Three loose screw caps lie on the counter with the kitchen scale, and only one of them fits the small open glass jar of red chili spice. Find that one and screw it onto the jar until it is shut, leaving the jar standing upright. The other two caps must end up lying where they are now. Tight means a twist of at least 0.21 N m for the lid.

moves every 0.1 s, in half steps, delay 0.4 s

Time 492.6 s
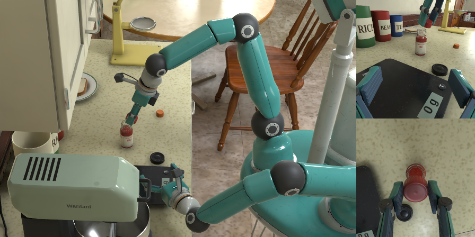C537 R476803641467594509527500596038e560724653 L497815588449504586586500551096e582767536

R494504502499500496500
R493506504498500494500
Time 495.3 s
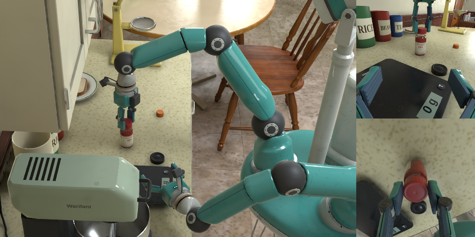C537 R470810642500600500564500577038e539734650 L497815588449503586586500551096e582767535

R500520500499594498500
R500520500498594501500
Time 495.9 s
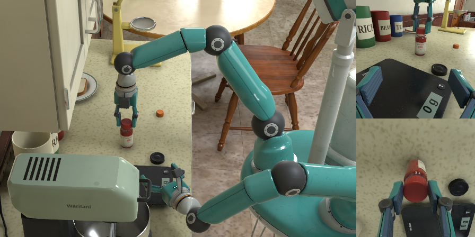C537 R471811642500600500599500483038e539734650 L497815588449503586586500551096e582767536

R500520500499594498500
R500520500499594498500
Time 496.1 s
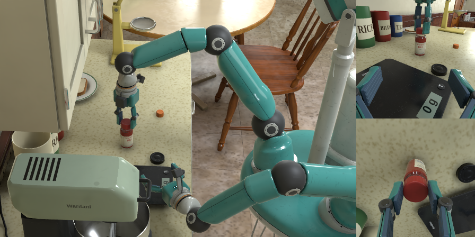C537 R471811642499600500587501451038e540734650 L497815588449503586586500551096e582767536

R500520500499594498500
R500522500499594498500
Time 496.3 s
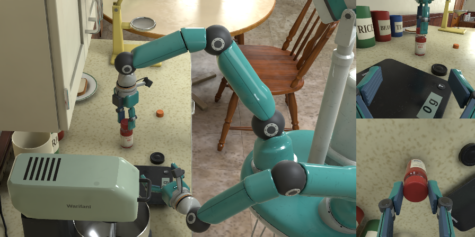C537 R471811642499600500565500424038e540734650 L497815588449503586586500551096e582767536

R500520500499594498500
R500520500499592498500
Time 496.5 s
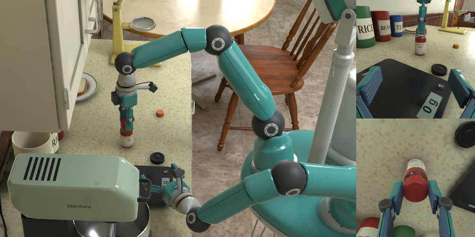C537 R471811642499600500535500406038e540734650 L497815588449503586586500551096e582767536

R500522500499592498500
R500520500497582499500
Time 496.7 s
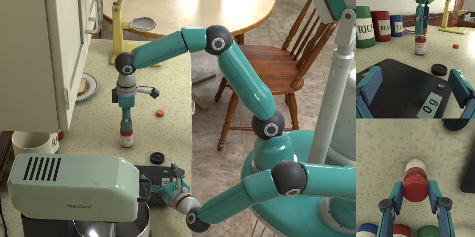C537 R471811642499600500500500400038e540734650 L497815588449503586586500551096e582767536

R500520500497568499500
R500520500499544498500
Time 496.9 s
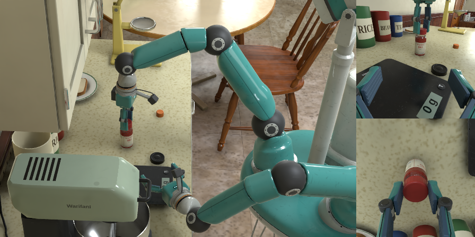C537 R471811642499600500466500406038e540734650 L497815588449503586586500551096e582767536

hold
hold
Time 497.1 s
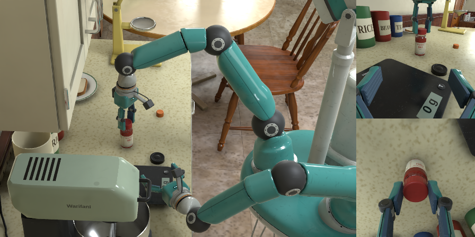C537 R471811642499600501437500422038e540734650 L497815588449503586586500551096e582767536

R501506502 L498498501500500500480
R502490499
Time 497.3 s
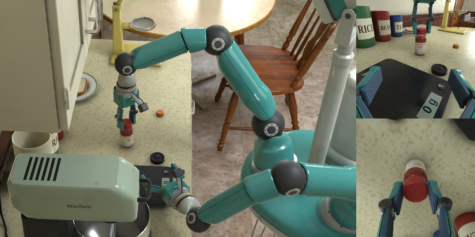C537 R471811642499600501422500438038e540734650 L497815588449503586586500551096e582767536

R507462488497498499500
R515434471498494501500
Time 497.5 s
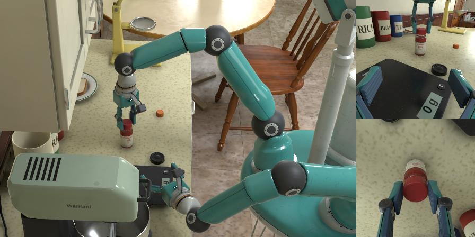C537 R471811642499600501420500440038e539734650 L497815588449503586586500551096e582767536

R532436439500490500500
R545454408500490500500
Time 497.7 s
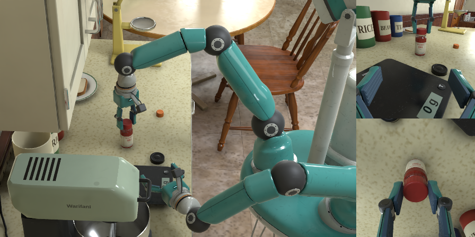C537 R471811642500600501420500440038e540734650 L497815588449503586586500551095e582767535

R551476391500488500500 L500500500
R552490385500488500500
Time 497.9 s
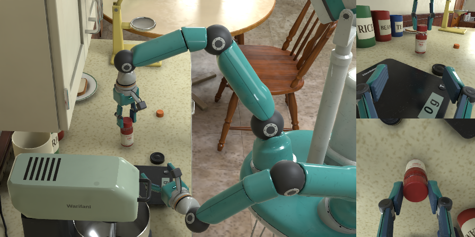C537 R471806640500600500420500439038e541733650 L497815588449503586586500551077e582767535

R555500386499488498500
R558502388497488499500
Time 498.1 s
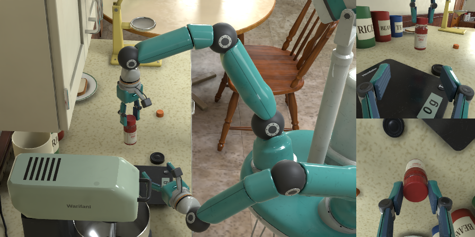C537 R475800632500600500423500436038e544731648 L497815588449503586586500551076e582767535

R557500394497490499500
R552498404499490498500 L501498502500500500460
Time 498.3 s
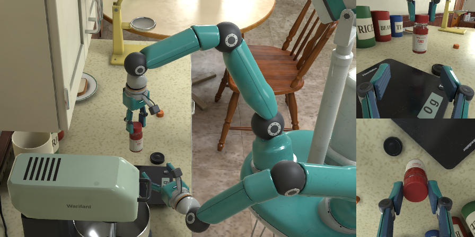C537 R481798620499600501426500433038e547728646 L497815588449503586586500551076e582767536

R541500428499492498500 L501498502500500500460
R529500450 L500498500500500500460
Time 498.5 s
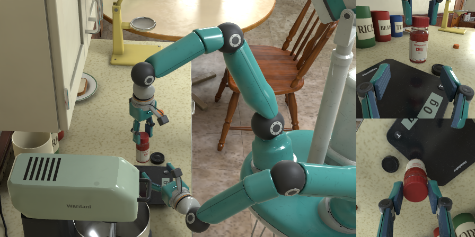C537 R487798608500600501429500430038e548727644 L497815588449503586586500551076e582767536

R515498476498498501500
R506498494 L501498502500500500460
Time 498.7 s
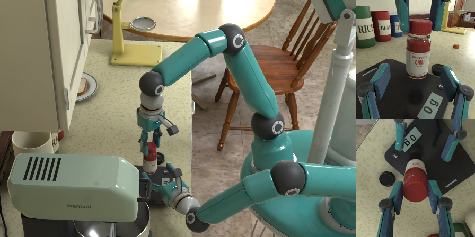C537 R493798596500600500432500427038e549727641 L497815588449503586586500551076e582767536

L501498502500500500460
L500498500500500500460
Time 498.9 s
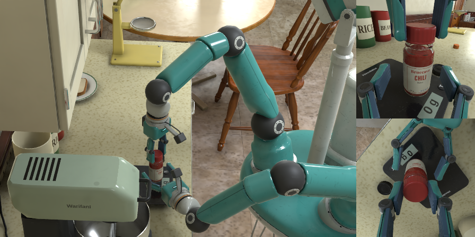C537 R497799589500600501434500425038e549726638 L497815588449503586586500551073e582767536

L500498500500500500490
L500498500500500500490
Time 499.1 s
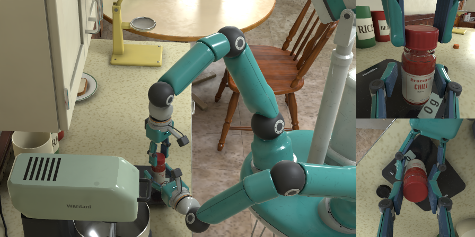C537 R498799587499600500434500425038e549726637 L497815588449503586586500551049e582767536

L500498500500500500490
hold
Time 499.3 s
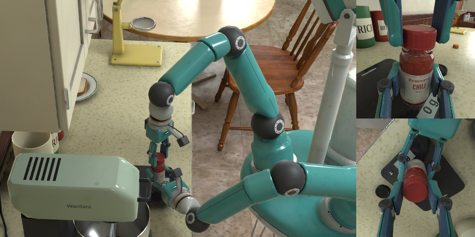C537 R498799587499600500434499425038e549726637 L497815588449503586586500551041e582767536

hold
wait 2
R503496501501526497500
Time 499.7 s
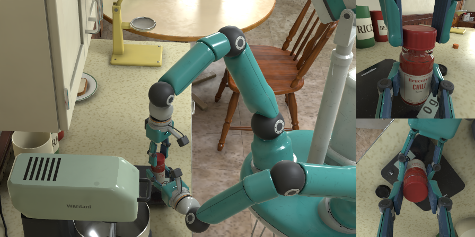C537 R498799587499600500434499425038e549726637 L497815588449503586586500551041e582767536

R503496501499554498500
R503496501499568498500
R502496503499574498500
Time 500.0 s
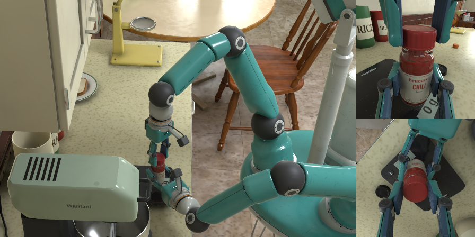C537 R498799587499600500434499425038e549726637 L497815588449503586586500551041e582767536

R501496502499574498500
R501496502499570498500
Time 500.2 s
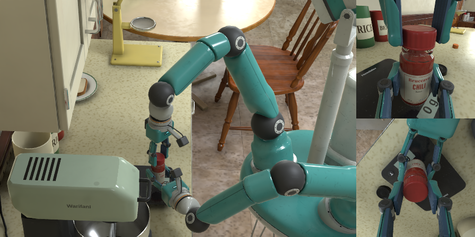C537 R498799587499600500429499430038e549726637 L497815588449503586586500551041e582767536

R503496501499562498500
R503496501500550500500
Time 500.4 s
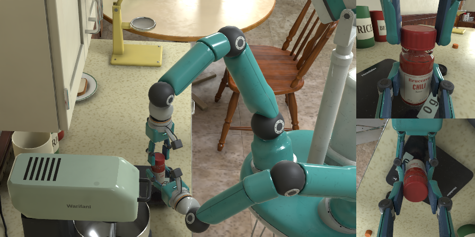C537 R498799587499600500414499450038e549726637 L497815588449503586586500551041e582768535

R503496501500534500500
R501496502500520500500
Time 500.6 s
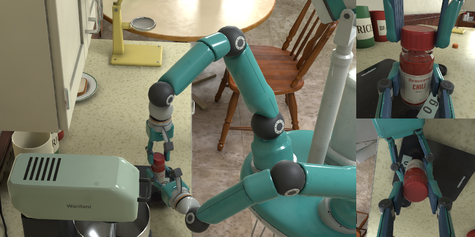C537 R498799587499600500403499475038e549726637 L497815588450503586586500550041e582768536

R501496502500496500500 L501498502500500500500
R501496502
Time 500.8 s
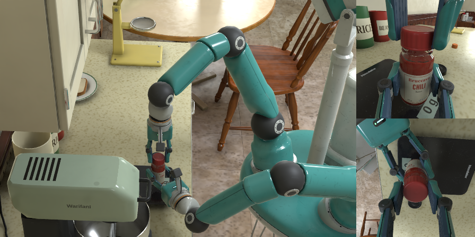C537 R498799587500600500400500498038e549726637 L497815588450503587587500550041e582768535

L503496501
hold
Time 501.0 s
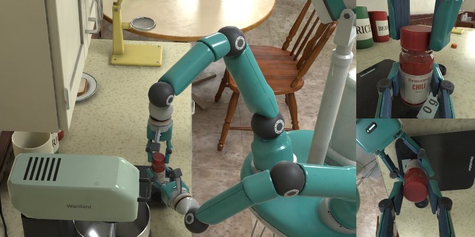C537 R498799587499600500400499510038e549726637 L497815588451503587587501549041e582768535

hold
L503498501500502500525
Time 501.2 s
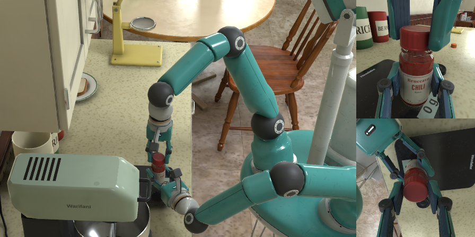C537 R498799587500600500401500510038e549726637 L497815588451503587587501549041e582768536

hold
hold
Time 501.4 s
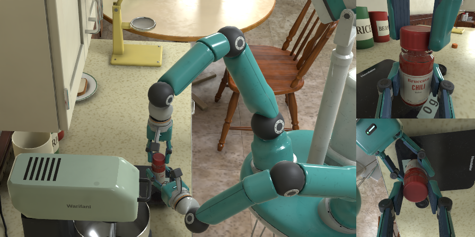C537 R498799587500600500400500509038e549726637 L497815588450503587587501550041e582768536

hold
hold
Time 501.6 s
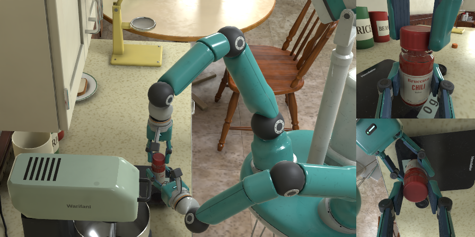C537 R498799587500600500400500509038e549726637 L497815588450503587587501550041e582768536

hold
R499496503 L500496500500500500530
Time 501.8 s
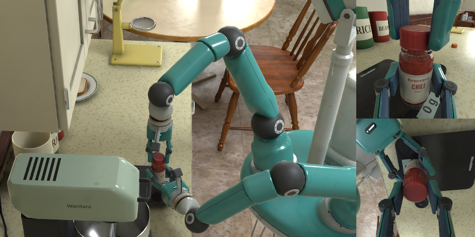C537 R498799587500600500400500508038e549726637 L497815588450503587587501550052e582768535

R492496517500502500500
R481496536500504500500 L502496496
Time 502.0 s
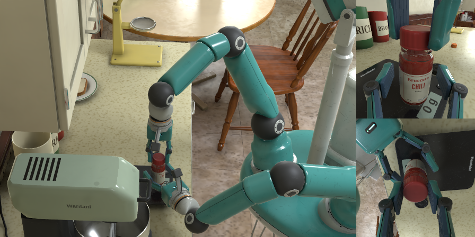C537 R498799587499600500400499508038e549726637 L497815588451503587587501549066e582768535

R467496560500506500500 L510492489
R456494579500508500500 L515488479
R451492594501510502500 L518486472
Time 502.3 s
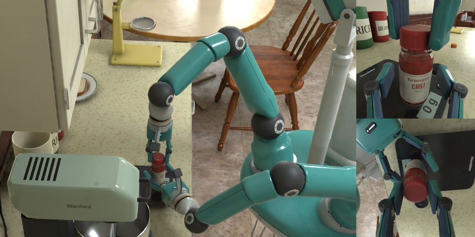C537 R498799587499600500400499508038e549726637 L497815588451503587587501549066e582768535

R449492602501510502500 L519484471
R450492606501510502500 L519484471
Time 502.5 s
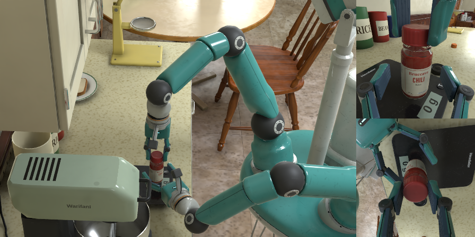C537 R496799591500600500400500509038e549726638 L497815588451503587587501549082e582768535

R451494608501510502500 L518484469
R451502608503510501500 L518484472
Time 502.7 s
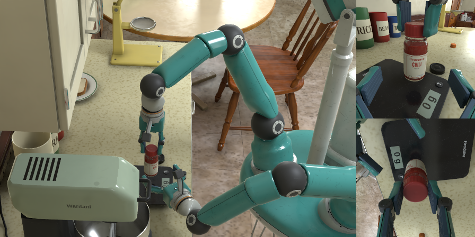C537 R491799599500600500401500512038e548727641 L499814585451503587587501549096e583767534

R452512603502510499500 L515486476
R459534584500510500500 L508492487
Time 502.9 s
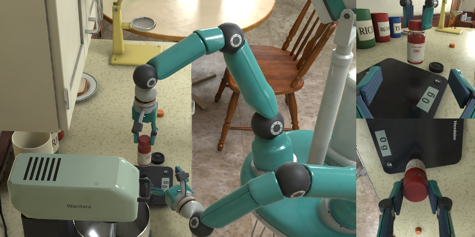C537 R485798610500600500401500516038e548727644 L501813582451503587587501549096e585765531

R469552563501508502500 L502496496
R482552535503506501500
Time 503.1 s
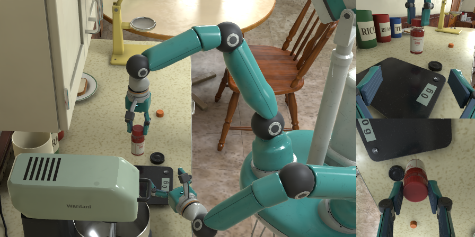C537 R480798622499600499402499520038e547728646 L503811579451503587587501549096e587763529

R494540513501504502520
R501522502
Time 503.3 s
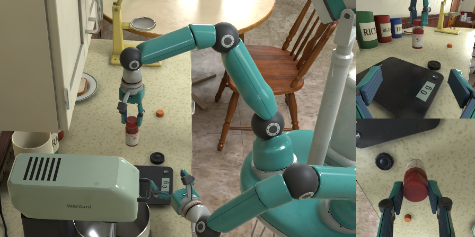C537 R475799633500600500403500524038e544730648 L504810576451503587587501549096e589762527

hold
hold
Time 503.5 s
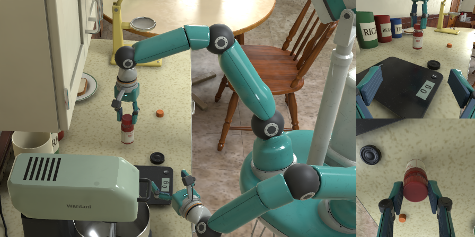C537 R471805640500600500404500527038e541732650 L504810575451503587587501549096e589762527

hold
R500498500
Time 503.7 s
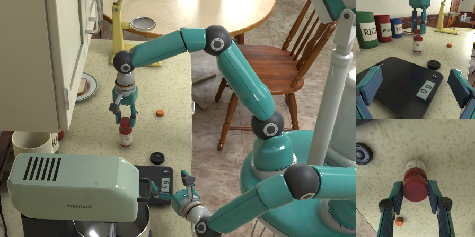C537 R470810642500600500404500528038e540734650 L504810575451503587587501549096e589762527

hold
hold
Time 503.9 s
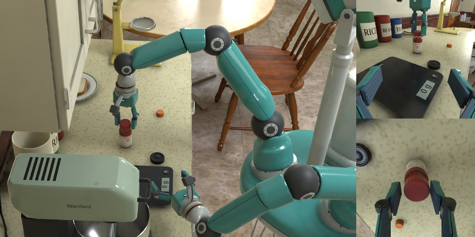C537 R470811642499600500404499528051e540734650 L505810575451503587587501549096e589762527

R503474501
R504450499501500504500
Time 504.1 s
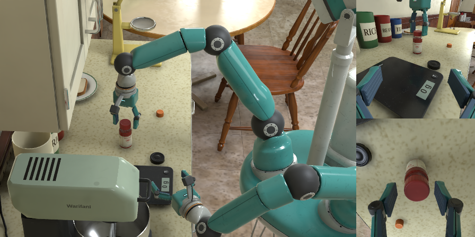C537 R470811642499600500404499528058e540734650 L504810575451503587587501549096e589762527

R510436501501500516500
R514436500502500529538
R519434500503500534500
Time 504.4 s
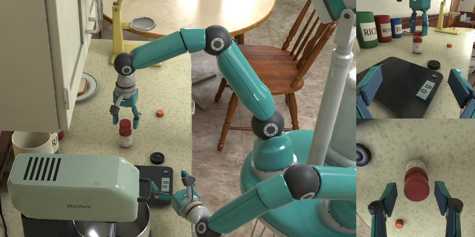C537 R470811642499600500404499528058e540734650 L504810575451503587587501549096e589762527

R521434499501500535500
R522434497502500537500
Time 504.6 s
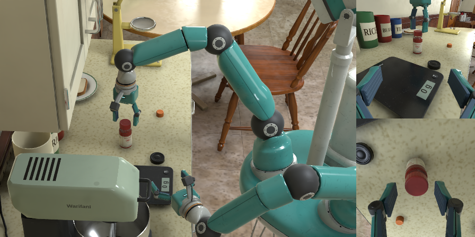C537 R470806642498600500404498528058e542732650 L504810575451503587587501549096e589762527

R526438500503500534500
R523448499501500528500
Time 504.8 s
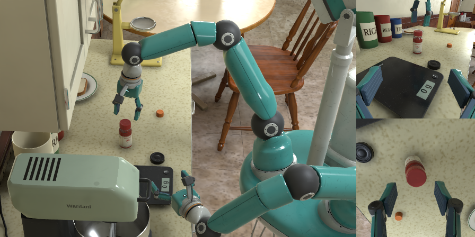C537 R472799642487599501405487528058e549728651 L504810575451503587587501549096e589762527

R516462499500500519500
R509480499501500509500
